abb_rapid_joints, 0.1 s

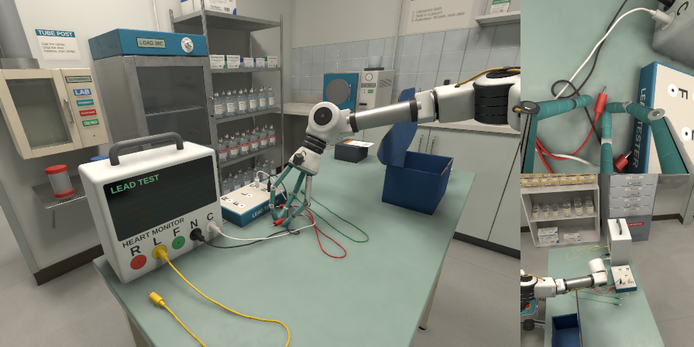R joints 114 57 -118 78 -54 57 -158, 692 -248 15, 21 44 -87, 96 -27 9, 15, tips 0 -32 200, 4 2 201, -6 2 200. Torso joints 218. Base. Camera 291 231 387, 65 -67 -36, -73 -68 -4
MoveAbsJ [114.1,57.0,-118.3,78.4,-54.1,57.1,-157.6], vmax, fine, tool0;
g_MoveTo 15.3;
Set_thumb [0.0,-31.6,199.6];
Set_index [4.4,1.7,200.9];
Set_middle [-5.6,1.8,200.2];
Set_torso [218.0];
Set_base [0.0,0.0,0.0];

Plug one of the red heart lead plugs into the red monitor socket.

MoveAbsJ [112.5,56.2,-117.0,76.2,-52.5,59.0,-163.3], vmax, fine, tool0;
g_MoveTo 0.3;
Set_thumb [0.0,-26.6,199.7];
Set_index [-1.1,-0.4,199.5];
Set_middle [0.9,-0.1,199.7];
Set_base [0.0,-0.1,0.0];
